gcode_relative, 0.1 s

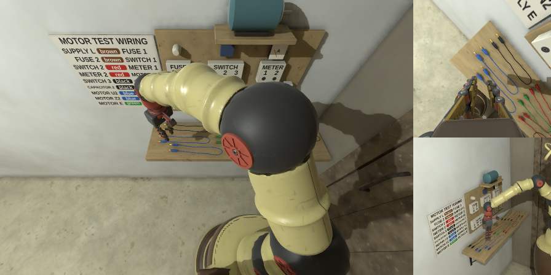R 509 349 150, 12 -1 -99, 71 -70 9, 25. Base. Camera 49 193 742, 59 -3 -81, -4 -100 0

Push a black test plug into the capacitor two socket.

G91 G1 X14.5 Y5.1 Z-8.8 A-0.6 B0.4 C4.1 S24.9
